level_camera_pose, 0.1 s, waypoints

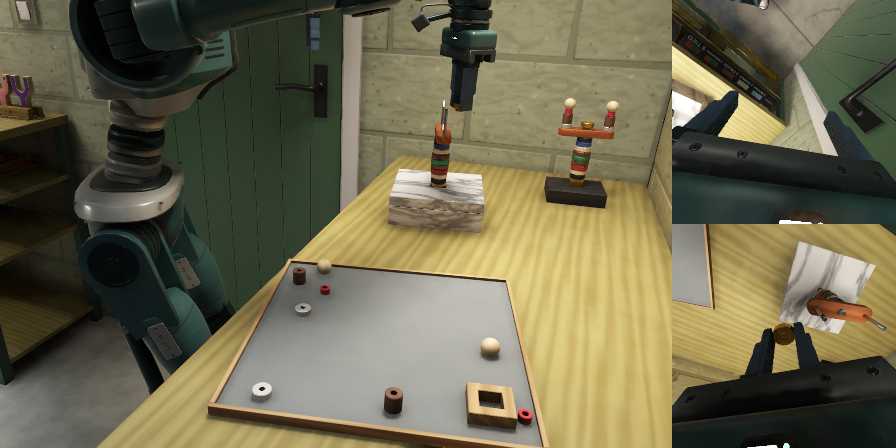R 223 186 973, 0 100 0, -27 0 96, 26. L -55 131 1394, 0 100 0, -12 0 99, 110. Base. Camera 436, 0 40 92, 100 -1 0
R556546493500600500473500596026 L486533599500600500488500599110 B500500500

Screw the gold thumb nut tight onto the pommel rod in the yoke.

R557544512500600500463500593000 B500500501
